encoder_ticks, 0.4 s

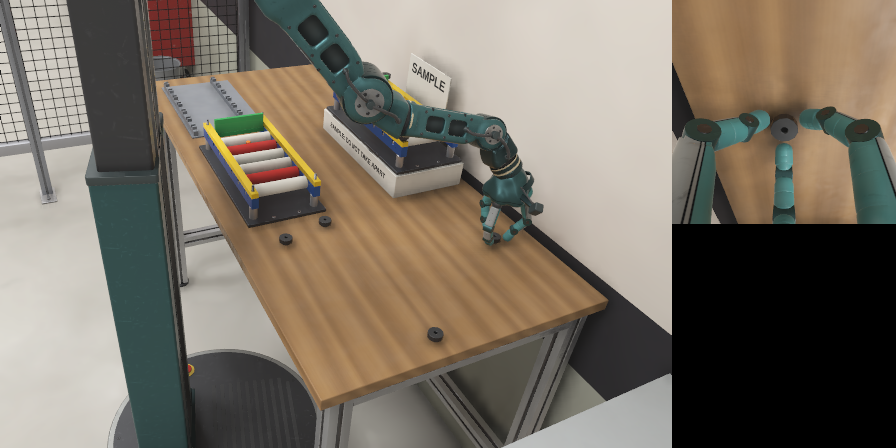R joints 0 32 47 -18 -42 -152, 608 -24 18, 0 0 -100, -95 32 0, 34, tips 0 -25 152, 23 13 152, -22 13 152. Torso joints 773. Base. Camera 16 -981 756, 20 80 -57, 98 -19 7
2049,2414,2582,1841,1569,319,34,0,-25,152,23,13,152,-22,13,152,773,0,0,2048

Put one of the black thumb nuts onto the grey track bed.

2048,2420,2554,1832,1592,332,21,0,-18,152,16,9,153,-16,9,152,773,0,0,2048
